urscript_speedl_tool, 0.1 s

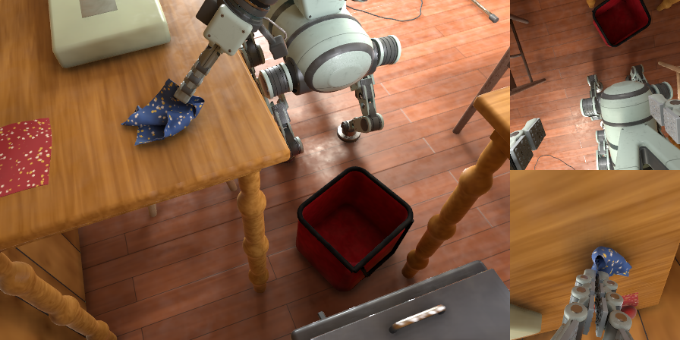R -131 457 481, -61 78 -16, -13 -29 -95, 1. L 371 343 827, 0 100 0, -94 0 -33, 116. Camera 1276, -4 82 57, 100 4 0

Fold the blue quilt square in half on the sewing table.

speedl(in_tool([0.081, -0.038, -0.018, -0.09, -0.17, -0.41]), a=5) # right
rq_move(255) # right
speedl(in_tool([0.000, 0.001, 0.000, 0.00, 0.00, 0.00]), a=5) # left
rq_move(0) # left
